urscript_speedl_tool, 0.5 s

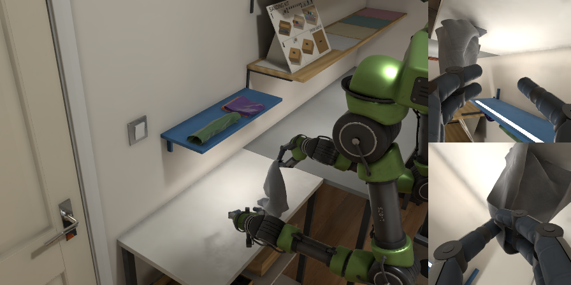R 259 855 1352, -49 77 42, 18 55 -81, 0, tips 0 -5 147, 12 4 147, -12 5 148. L 125 940 1150, 7 44 90, -100 3 7, 40, tips 0 29 146, 12 -28 147, -12 -28 147. Camera 1093, 1 50 87, 100 -1 0

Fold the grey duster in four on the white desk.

speedl(in_tool([-0.102, -0.106, -0.080, 0.00, 0.00, 0.17]), a=5) # right
rq_move(255) # right
set_thumb([0.000, 0.000, 0.000]) # right
set_index([0.000, 0.000, 0.000]) # right
set_middle([0.000, 0.000, 0.000]) # right
speedl(in_tool([0.000, 0.001, 0.000, 0.00, 0.00, 0.00]), a=5) # left
rq_move(176) # left
set_thumb([0.000, 0.000, 0.000]) # left
set_index([0.000, 0.000, 0.000]) # left
set_middle([0.000, 0.000, 0.000]) # left
